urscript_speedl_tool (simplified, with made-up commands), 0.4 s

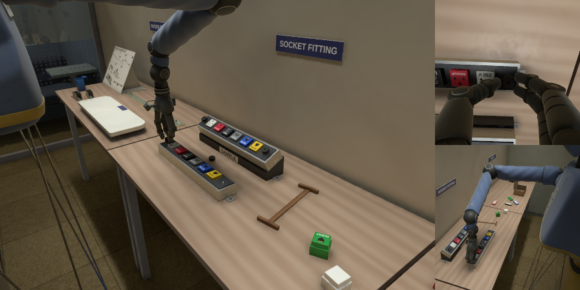R -230 533 1228, 1 100 0, -55 0 84, 25, tips 0 -24 177, 15 23 178, -15 24 178. Base. Camera 1396, -2 43 90, 100 4 0

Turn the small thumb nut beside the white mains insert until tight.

speedl(in_tool([-0.003, 0.004, 0.001, 0.00, 0.00, -1.90]), a=5)
rq_move(213)
set_thumb([0.000, 0.000, 0.000])
set_index([0.000, 0.000, 0.000])
set_middle([0.000, 0.000, 0.000])
set_base([0.000, 0.000, 0.000])
